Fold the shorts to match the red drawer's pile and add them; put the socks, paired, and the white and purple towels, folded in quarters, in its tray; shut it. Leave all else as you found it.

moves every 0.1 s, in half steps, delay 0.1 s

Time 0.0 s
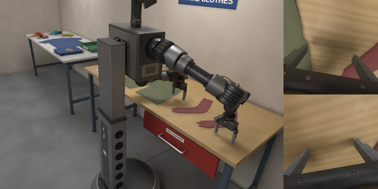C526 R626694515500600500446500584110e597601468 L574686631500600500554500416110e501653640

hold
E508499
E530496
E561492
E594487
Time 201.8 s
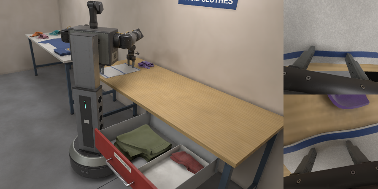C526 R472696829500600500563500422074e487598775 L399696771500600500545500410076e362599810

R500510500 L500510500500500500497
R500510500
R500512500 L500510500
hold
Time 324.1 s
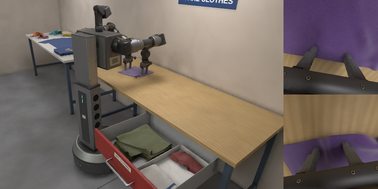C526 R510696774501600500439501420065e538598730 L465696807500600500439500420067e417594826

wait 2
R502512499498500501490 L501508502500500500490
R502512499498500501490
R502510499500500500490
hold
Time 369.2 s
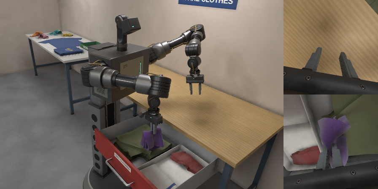C526 R521699526506600492439510578009e518599479 L592654579516598488409519536045e596565642

R516508478504500502500
R519506473504500502500
R523504470
R527502467502502503500e484494472
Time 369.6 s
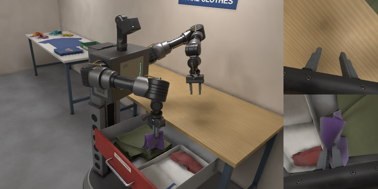C526 R525700520504600495439507579009e515601472 L592654579516598488409519536045e596565642

R527502467502502503500e485492474
R517500479
hold
hold
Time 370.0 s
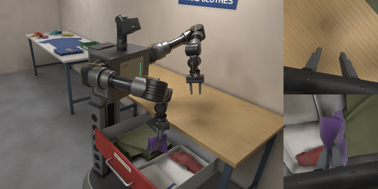C526 R529701515503600496439505579009e513599469 L592654579516598488409519536045e595564642

hold
R500498500
hold
hold
hold
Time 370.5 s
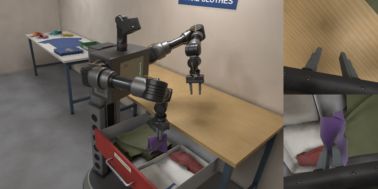C526 R529701515503600496439505579009e513599469 L592654579516598488409519536045e596565642

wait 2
R506506491504500502500
R514512482506500505500
R517516477508500507500
R517516477508502507500
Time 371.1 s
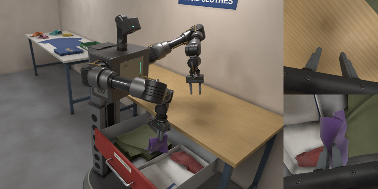C526 R531702514502600498438503579009e512601467 L592654579516598488409519536045e596565642

R517516477508502504500
R517516477508500504500
R516516478506500505500
R517518479506500505500
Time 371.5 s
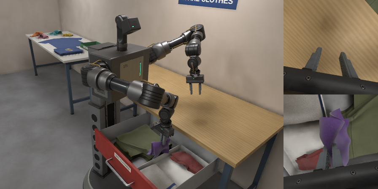C526 R534705509498600503439497579009e509604462 L592654579516598488409519536045e596565642

R519518478506500505500
R517518477506500505500
R517518477506500505500
R516518478506500505500
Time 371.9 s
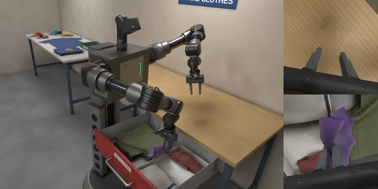C526 R538709504494600507439491579009e507607461 L592654579516598488409519536045e596565642

R516518478506500505500
R519520478506500505500
R519520478506502505500
R517522479505502504500
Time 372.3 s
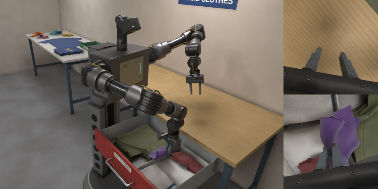C526 R542713499491599511439486578009e507610461 L592654579516598488409519536045e596565642

R516522478505500504500
R517522477505500504500
R517522477505500504500
R515520481505500504500
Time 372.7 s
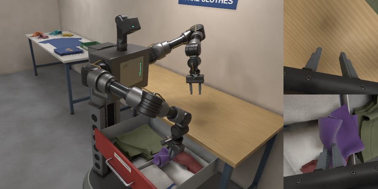C526 R545718494488598515440481578009e508614462 L592654579516598488409519536045e596565642

R510512487
hold
R500500500501500502500
hold
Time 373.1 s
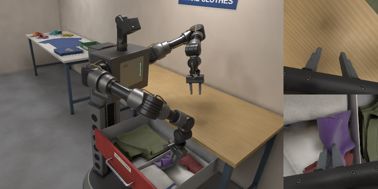C526 R548721492487598517440479577009e509616464 L592654579516598488409519536045e596565642

hold
R507510492503500500500
R516518485504500502500
R519522483505500504500
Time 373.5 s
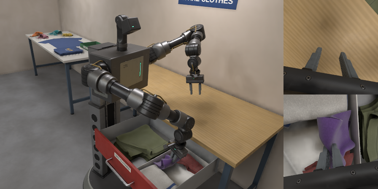C526 R548721491487598517440478577009e509617464 L592654579516598488409519536045e596565642

R521520484
R516520485502500503500
R516518485502500503500
R515518486504500505500
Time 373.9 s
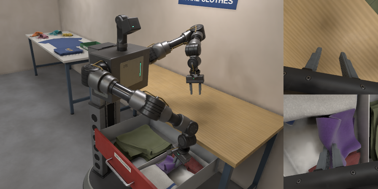C526 R552726488485597520440475576009e512622470 L592654579516598488409519536045e596565642

R513518488
R512516489
R509514488
R507514490
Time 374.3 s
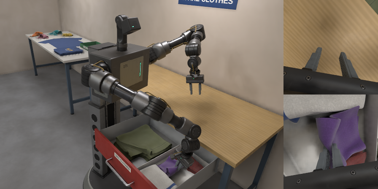C526 R555729485483596521441473576009e514627477 L592654579516598488409519536045e596565642

R508512491
R507510492
R507510492
hold
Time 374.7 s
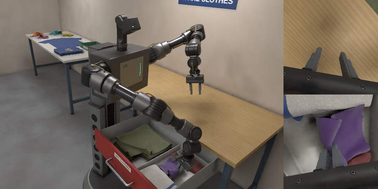C526 R557732483483596521441473576009e515630481 L592654579516598488409519536045e596565642

hold
hold
R502498493499500498500
R506496488495500494500
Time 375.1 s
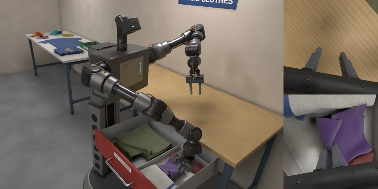C526 R558733482483596521441473576009e516632483 L592654579516598488409519536045e596565642

R508494487492500493500
R509494486491500492500e494494482
R509496486490500493500e493500485
R509500486490500493500e492498483
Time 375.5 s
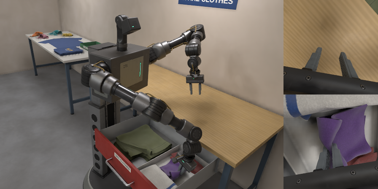C526 R559732479488598515440481577009e514630479 L592654579516598488409519536045e596565642

R509500486488500491500e493494480
R509500486487500490500
R508502487487500490500
R509504486487500490500
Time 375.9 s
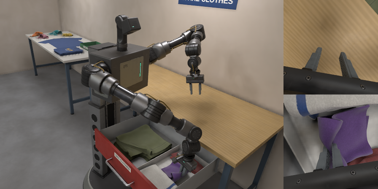C526 R561732477493599508439489578009e513629476 L592654579516598488409519536045e595565642

R512504486486500488500
R509506488487500490500
R504504492492500493500
hold
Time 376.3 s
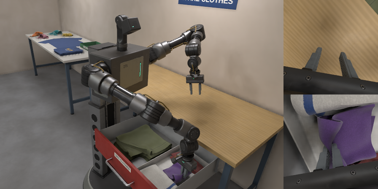C526 R563733474500600499438500579009e512628473 L592654579516598488409519536045e596565642

R500500500499500498500
hold
hold
R500490503501500502500
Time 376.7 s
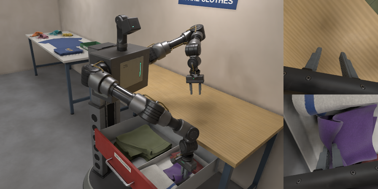C526 R563733474501600498438502579009e511628472 L592654579516598488409519536045e596565642

R495480506504500502500
R494474509504500502500
R492476509505500504500
R492474509504500505500
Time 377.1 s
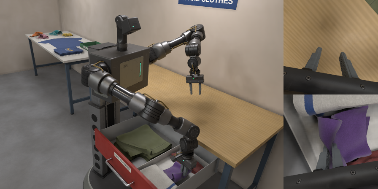C526 R562729475500600501438499579009e511626470 L592654579516598488409519536045e596565642

R490476510504500505500
R491476512506500505500
R491474514510500507500
R489476516510500507500
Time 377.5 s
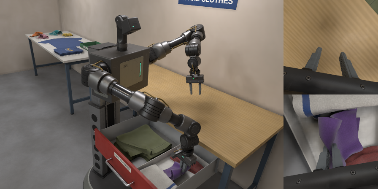C526 R560724477496600505439494579009e511622469 L592654579516598488409519536045e596565642

R488476517509500508500
R489476518510500510500
R490476520512500509500
R489478521512500509500
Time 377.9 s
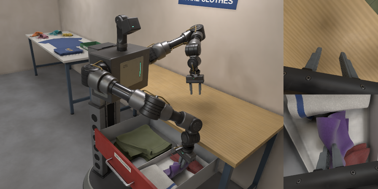C526 R558719481491599511439485578009e511620468 L592654579516598488409519536045e596565642

R484480522512500509500
R483482523512500509500
R483482523512500509500
R483484523510500510500
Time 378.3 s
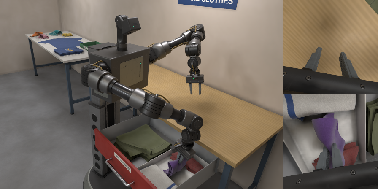C526 R555715485485597519440476576009e511618468 L592654579516598488409519536045e596565642

R484486522509500508500
R489490516506500505500
R495496506
hold
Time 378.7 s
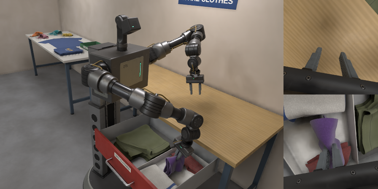C526 R553713489481595524441470575009e511617468 L592654579516598488409519536045e596565642

R500500500502500503500
hold
hold
hold
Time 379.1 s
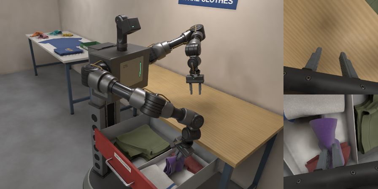C526 R553713489480595524442469575009e512617468 L592654579516598488409519536045e596565642

R501498504501504502500
R504498509501508502500
R507496512501510504500
R508496514499510506500
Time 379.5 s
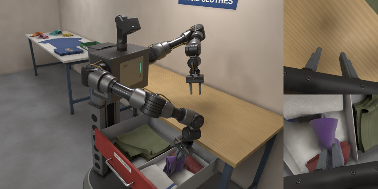C526 R553713490481595525444468577009e512618469 L592654579516598488409519536045e596565642

R508496514499512506500
R507498512500512503500
R507496512500510503500
R506496511500510503500
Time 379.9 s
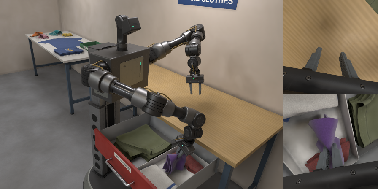C526 R555712493480594526451467581008e514618472 L592654579516598488409519536045e596565642

R503498508
R501500502500504503500
R500500500
hold
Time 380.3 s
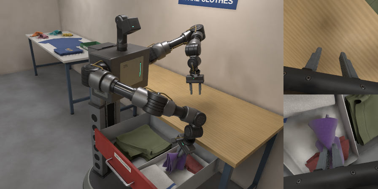C526 R556712494479594526455467583008e514619474 L592654579516598488409519536045e596565642

hold
hold
hold
hold
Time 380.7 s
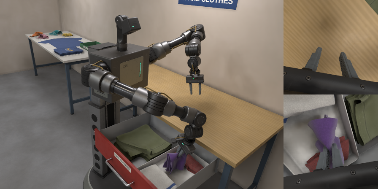C526 R556712494479594526455467583008e515619474 L592654579516598488409519536045e596565642

hold
hold
R494484502498498497500
R489468506494496492500e483466461
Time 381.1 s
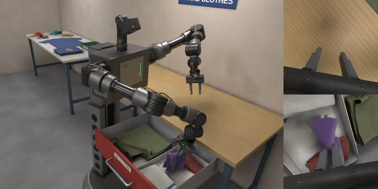C526 R556712494479594526454467583008e515619474 L592654579516598488409519536045e596565642

R486458508490496490500e480458455
R486460511491496492500
R484466515491494492500
R484468515491494492500
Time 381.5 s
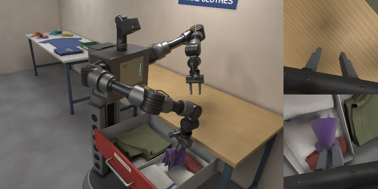C526 R553704496485597519449476583008e511612466 L592654579516598488409519536045e596565642

R479472516490494490500
R476472518490496490500e491468484
R474474522488496491500e497460492 Le500500500
R472476526488494491500e499464498
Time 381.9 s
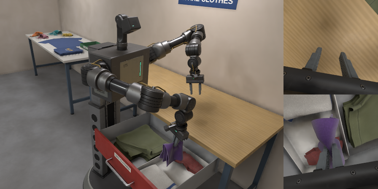C526 R549697500491599512445485582008e508606462 L592654579516598488409519536045e596564642

R469478531488494491500e499476498 Le495506504
R469472531490496490500e502474503
R467478533490496493500e508468514 Le503496498
R465486537488494491500e513464523
